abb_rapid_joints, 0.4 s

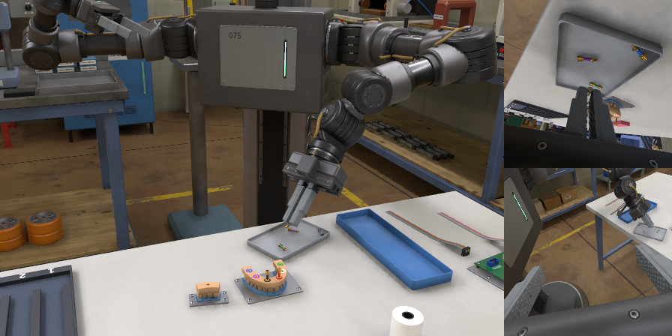R joints 76 64 -26 122 -65 51 -97, 379 -226 340, -8 90 -42, 99 13 10, 110. L joints 98 45 -109 110 -39 -24 -59, 633 211 46, 61 -31 -73, 43 90 -2, 5. Torso joints 606. Camera 1464 377 480, -89 -26 -37, -28 96 0
T_ROB_R: MoveAbsJ [75.7,63.7,-26.3,122.4,-65.1,51.0,-97.0], vmax, fine, tool0;
T_ROB_R: g_MoveTo 110.0;
T_ROB_L: MoveAbsJ [97.6,44.6,-109.1,109.7,-38.8,-24.4,-58.8], vmax, fine, tool0;
T_ROB_L: g_MoveTo 4.8;
Set_torso [605.9];

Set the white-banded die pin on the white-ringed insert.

T_ROB_R: MoveAbsJ [76.1,63.6,-26.3,122.3,-65.2,51.1,-96.9], vmax, fine, tool0;
T_ROB_L: MoveAbsJ [96.6,45.1,-103.8,110.1,-44.2,-24.1,-11.5], vmax, fine, tool0;
T_ROB_L: g_MoveTo 4.3;
Set_torso [603.9];
